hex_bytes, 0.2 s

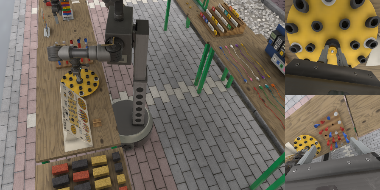R -636 1126 1790, 0 100 0, 0 0 100, 110. L -461 1459 1431, 0 100 0, -3 0 -100, 27. Base. Camera 2343, 3 75 66, 100 -4 0

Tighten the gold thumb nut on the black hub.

8008008008008008000008028058027FF800D13E22800800800
